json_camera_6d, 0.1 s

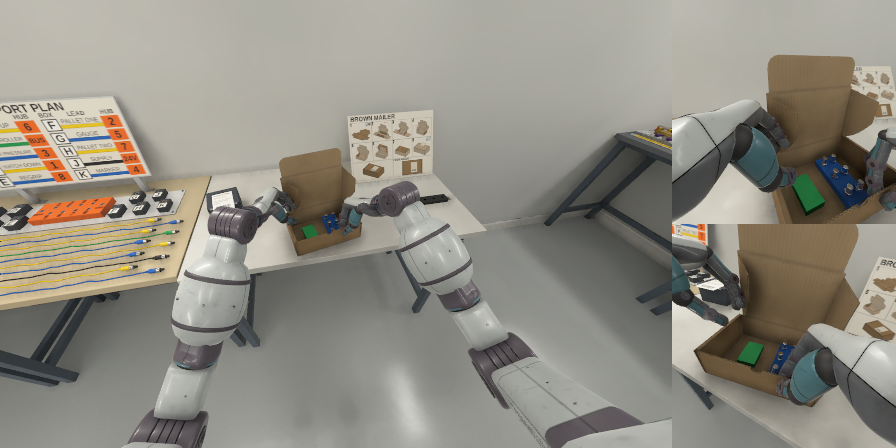R 28 19 785, -35 74 57, -36 -67 65, 0, tips 20 48 153, 26 64 154, 6 66 153. L -149 -37 757, 48 30 82, 29 83 -47, 36, tips 22 -29 153, 30 -85 154, 5 -87 155. Base. Head -7 45. Camera 1483, 0 -71 -71
{"right": {"position": [0.028, 0.019, 0.785], "rotation": [-0.865, -0.026, -0.501, -0.357, -0.670, 0.651], "gripper": 0.000, "thumb": [0.020, 0.048, 0.153], "index": [0.026, 0.064, 0.154], "middle": [0.006, 0.066, 0.153]}, "left": {"position": [-0.149, -0.037, 0.757], "rotation": [0.828, -0.464, -0.314, 0.288, 0.833, -0.473], "gripper": 0.036, "thumb": [0.022, -0.029, 0.153], "index": [0.030, -0.085, 0.154], "middle": [0.005, -0.087, 0.155]}, "base": [0.000, 0.000, 0.000], "head": [-0.121, 0.786]}

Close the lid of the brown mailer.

{"right": {"position": [0.028, 0.027, 0.792], "rotation": [-0.867, -0.026, -0.497, -0.357, -0.664, 0.657], "gripper": 0.000, "thumb": [0.025, 0.078, 0.140], "index": [0.029, 0.044, 0.145], "middle": [0.007, 0.057, 0.149]}, "left": {"position": [-0.166, -0.031, 0.741], "rotation": [0.828, -0.463, -0.318, 0.283, 0.833, -0.476], "gripper": 0.037, "thumb": [0.022, -0.029, 0.154], "index": [0.030, -0.086, 0.154], "middle": [0.005, -0.087, 0.155]}, "base": [0.000, 0.000, 0.000], "head": [-0.120, 0.786]}
